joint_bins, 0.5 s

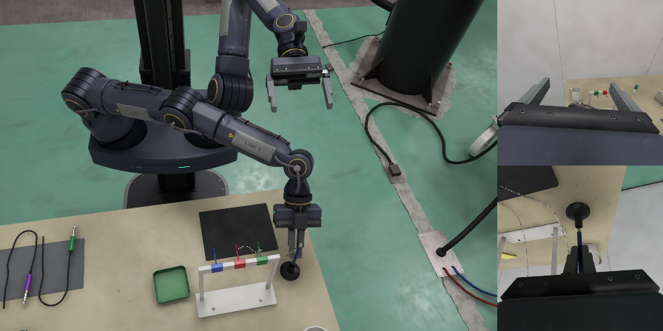R joints -60 89 -6 23 -45 67 72, 532 343 98, 68 -1 -73, 2 100 0, 8. L joints 11 -49 -6 129 40 21 111, 327 333 412, 100 0 -9, -1 -100 -8, 110. Torso joints 487. Camera 954 116 1054, -58 11 -80, 8 99 8

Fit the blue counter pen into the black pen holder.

128 134 125 132 126 121 135 0 128 128 128 128 128 128 128 255 128
